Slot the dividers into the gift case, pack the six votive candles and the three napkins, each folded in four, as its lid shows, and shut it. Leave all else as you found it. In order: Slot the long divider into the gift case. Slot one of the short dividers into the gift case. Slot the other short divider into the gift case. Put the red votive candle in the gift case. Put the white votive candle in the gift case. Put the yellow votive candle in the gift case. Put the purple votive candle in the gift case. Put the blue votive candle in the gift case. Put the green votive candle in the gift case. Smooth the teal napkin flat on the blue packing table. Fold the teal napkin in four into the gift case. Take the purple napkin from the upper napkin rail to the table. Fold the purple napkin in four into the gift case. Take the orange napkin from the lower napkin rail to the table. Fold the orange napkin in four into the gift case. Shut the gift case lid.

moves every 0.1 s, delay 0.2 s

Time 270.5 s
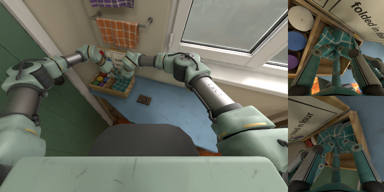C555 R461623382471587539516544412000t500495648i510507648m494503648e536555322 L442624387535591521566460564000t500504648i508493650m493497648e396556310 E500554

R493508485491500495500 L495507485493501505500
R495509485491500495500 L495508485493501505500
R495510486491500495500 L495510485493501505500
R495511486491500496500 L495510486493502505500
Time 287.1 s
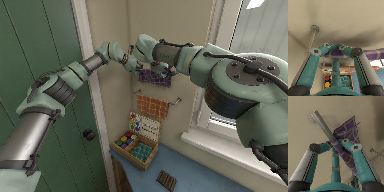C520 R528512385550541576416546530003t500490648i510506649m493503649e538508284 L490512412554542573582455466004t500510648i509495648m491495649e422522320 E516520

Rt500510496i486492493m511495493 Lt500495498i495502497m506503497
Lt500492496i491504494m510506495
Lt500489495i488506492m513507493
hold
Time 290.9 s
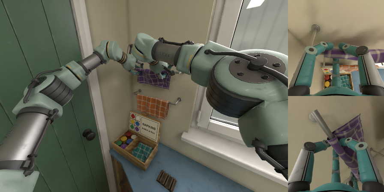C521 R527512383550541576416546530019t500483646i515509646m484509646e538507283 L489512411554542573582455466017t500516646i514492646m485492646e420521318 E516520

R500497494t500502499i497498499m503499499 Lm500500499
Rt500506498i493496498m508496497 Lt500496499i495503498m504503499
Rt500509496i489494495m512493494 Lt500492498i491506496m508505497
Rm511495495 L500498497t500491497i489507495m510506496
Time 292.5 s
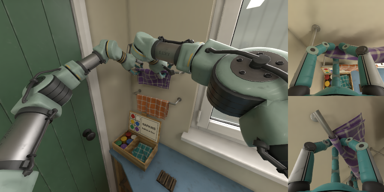C521 R526511382550541577416546530017t500484646i516510647m486505645e538506283 L489511410554542573582455466016t500516646i512495645m484491647e420521318 E516520

hold
hold
hold
Li499499500
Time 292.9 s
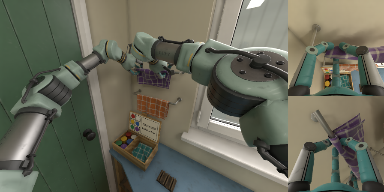C521 R526511382550541577416546530019t500483647i516509647m485506647e538506283 L489511410554542573582455466018t500517647i514494646m484491647e420521319 E516520

hold
hold
hold
hold
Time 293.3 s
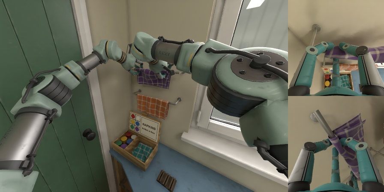C521 R526511383550541577416546530019t500483647i516510647m485506647e538507283 L489511410554542573582455466018t500517647i514494646m484491647e420521319 E516520

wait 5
R501499497 L500499497
R500499496 L500498496
R500498496
R500498495t500503499i496497498m503501499 L499498495t500496498i498500499m504502498
R499498495t500507497i491495496m507498497 Lt500493497i494502497m508505496
R499498494t500508497i489493495m509497496 L499497495t500491496i491503496m511506495
R499498494t500511495i485491492m513495493 L499497495t500488495i488505494m515509493
R499498495t500511495i484490492m512496494 L499498495t500489495i488505494m516509492
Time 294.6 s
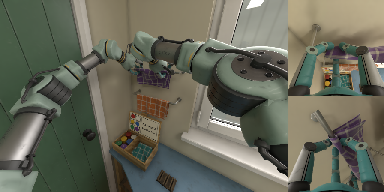C521 R526511382550541576416546530016t500484647i516510647m487505646e538506282 L489511410554542573582455466016t500516647i513495646m484491647e419521318 E516520

R500498496i485491492 L499498496
Rt500504498i491495495m503500499 L500499498t500495498i494500498m513508493
R503499500t500503499i492495496m503500499 Lt500497499i497499499m509505496
R503499498t500501500i496497498m500502501 L503499499i496500499m509505496
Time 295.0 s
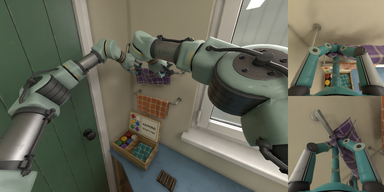C520 R525510381550541577416546530001t500492644i509505644m494501642e539506283 L488510409554542573582454466001t500509644i506499642m489494645e419521319 E516520

Ri494497497m501501500 L502499498t500495498i495501498m511506494
R502499497t500503498i492496496m503500499 Li493502497m512506494
R501498497t500502499i494496497m502500500 L502498498t500494498
Rt500503499i493495497m504499499 L501498498t500494497m512507493
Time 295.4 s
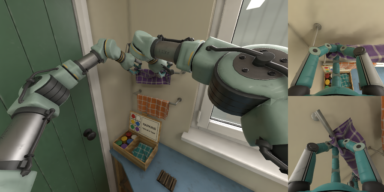C520 R526510381550541577416546530002t500491644i510506645m494502642e539506283 L488510409554542573582455466001t500508644i506499642m489494645e419521319 E516520

R501498496t500500501i497498498m500502501 L501498497
R501498496i496498498m500501501 L501498497t500494497
R500498496t500501500 L501497497
R500497496 L500497496
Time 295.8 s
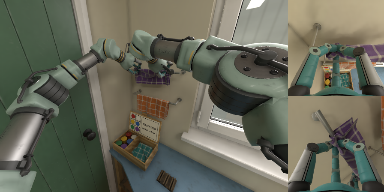C520 R525510380550541576416546530002t500491645i509506645m493503643e539505282 L487510408554542573582455466001t500508644i506499643m490494645e418521318 E516520

R499497495t500502499i496497498 L500497496t500496498i494501498m510506495
Rm502500499 L499497495
R499498495 L499496495t500495498
R499498495 L499496495m511506494
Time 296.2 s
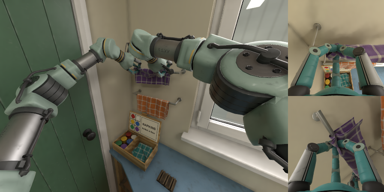C520 R525509380550541576416546530002t500491645i509506645m493503644e539505282 L487510408554542573582455466001t500508644i506499643m490494645e417521317 E516520

R500498495
L500498496i493502497
hold
hold
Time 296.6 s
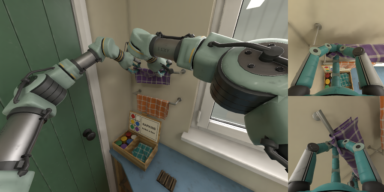C520 R524509379550541577416546530002t500491645i509505645m493503644e539504281 L487509407554542573582455466001t500508645i506499643m490494646e417520317 E516520

Lt500494497
hold
hold
hold
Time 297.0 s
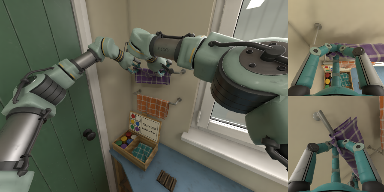C520 R524509379550541576416546530002t500491645i509505645m493503644e539504281 L486509407554542573582455466001t500508645i506499644m490494646e416520317 E516520

hold
hold
hold
hold
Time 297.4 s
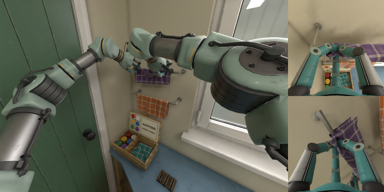C520 R524509379550541576416546530002t500491645i509505645m493503644e539504281 L486509407554542573582455466001t500508645i506499644m490494646e416520317 E516520

Rt500502499i495497498m503499499 Lt500493496i492503495m513508492
Rt500504498i493496497m505498498 Lt500490495i488505493m516510490
Re497509506
Ri493496496 Lm517510490
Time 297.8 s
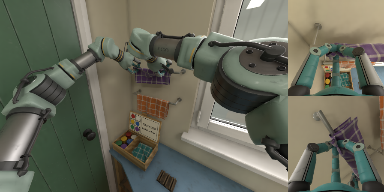C520 R524509379550541576416546530002t500491645i509505645m493503644e539504281 L486509407554542573582455466001t500508645i506499643m490494646e416520317 E516520

R500498496e498510508 L500497497t500490494i487505492m517510489
R499496494500501500500 L499496495
R496494490i493496496 L496494490
R494492485499502500500 L494493485
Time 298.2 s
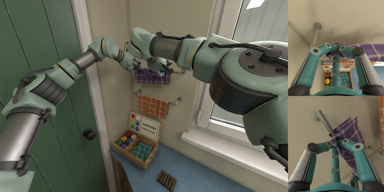C520 R524509379550541576416546530002t500491645i508505645m493502644e539505282 L486509406554542573582455466001t500508645i506499644m490494646e416520317 E516520

R491490480499503501500 L491490480499500501500
R489488476498503501500 L488488476
R488488472498503502500 L488487471498500501500
R489489468497502502500 L489489468498500502500
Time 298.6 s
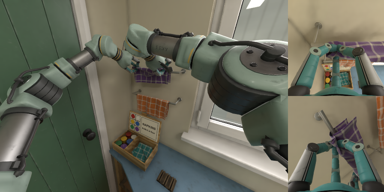C521 R522507375551542575417546532001t500491645i508505645m493502644e537503280 L484507403553543573582455466001t500508645i506499644m490494646e412519314 E516520

R490491464496501503500 L490490463497499502500
R493492461495500503500 L491492459496499503500
R495494459495499504500 L492493456495498503500
R497496457495498504500 L494495454494498504500
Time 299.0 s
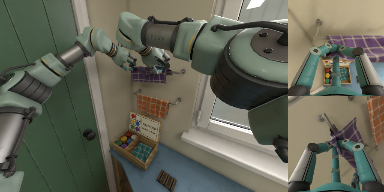C520 R518504366552545573416545532001t500491645i508505645m493502644e537498275 L480504393552545572583455467001t500508645i506499644m490494646e407517310 E516520

R499502458494497504500 L496502454493497505500
R503510461492496505500t500505498m506499497 L500510455492496505500
R509522466490495505500t500507497i490494495m508497496 L504522458490494506500
R514533470488493506500i490494494 L508533460488493506500
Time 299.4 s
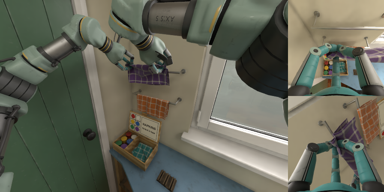C520 R516503355549550571414543528001t500491645i508505645m493502644e542493271 L478503382549550571585457471001t500508645i506499644m490494646e403514306 E516520

R518542474487492507500t500505497i491495495m506498497 L511542462487492507500
R520548476486491507500t500506497m507498497 L513547463486491507500t500489494m518510489
R521550477485491507500t500508496i489493493m509497495 L514550464486491507500i485506491m519511488e506494500
R521552477485491507500i488493493 L515552463486491507500t500488493
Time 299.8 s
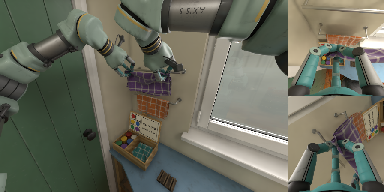C520 R520514345540562568410540516001t500492645i509505645m493502644e559492271 L480514368540562567590460484001t500507645i506499644m490494646e401512303 E516520

R521552477485491507500i489493493 L514552463486490507500t500487493i484507490m520512487
R522552477486491507500t500509495i487492492m511496494 L514551463486490507500
R522552478486490507500t500506496i490494494m507497496 L515551463485490507500m520512486
R522552480486489506500t500505498i492495496m505499498 L516551463485490506500
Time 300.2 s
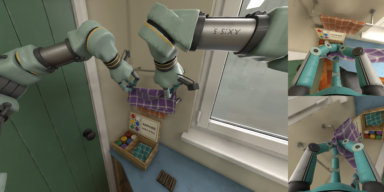C520 R525531338528575560406535501001t500492645i508505645m494502644e574500275 L483531357528574560594465499001t500508645i506499644m491494646e403510304 E516520

R522551482485488505500 L517551463485488505500
R521550484485487503500 L517551463486486504500
R520549486486485502500 L518550462486485502500
R520549488487483501500m506498497 L518549461487484501500
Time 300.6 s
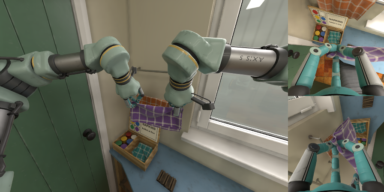C520 R532548332517584551405528485001t500492646i509505646m493502644e588511277 L488548346517585551595472515001t500507645i506499644m491494647e410510308 E516520

R520549489487482501500 L519549461487483501500
R521549490487482501500 L520549461487482501500
R521549490486482501500 L520549461486482501500
R521550490486482500500 L520549461486482500500
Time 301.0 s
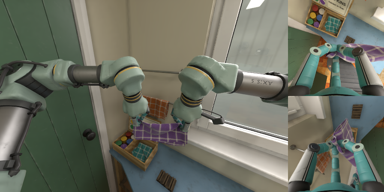C520 R537563328508591540409523465001t500492646i509505646m493502644e598523278 L493564334508591541591477535000t500507645i506499644m491494647e420512314 E516520

R520549490487482500500 L519549461487482500500
R519549490487483500500 L518549462487482500500
R518545491488484500500 L517545464488483500500
R516541492489485500500 L516541467489485500500
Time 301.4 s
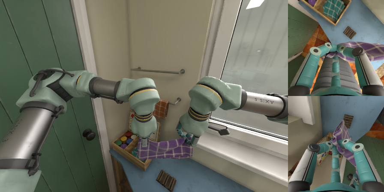C520 R543579325501596528418516445001t500492646i509505646m493502644e606534277 L499579322500596528582484554000t500507645i506499644m491494647e431519321 E516520

R513533494491488500500 L513532473491488500500
R509524495494491500500 L509524479493491500500
R505515496496494500500 L505515487
hold
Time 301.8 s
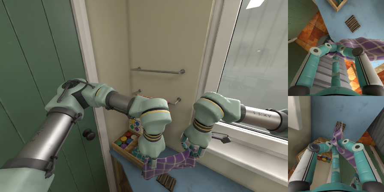C520 R548591323497599517427510433001t500492646i509506646m493502644e609540276 L503591313497598518574490567000t500507645i506499644m491494647e439526325 E516520

R500502498
hold
hold
hold
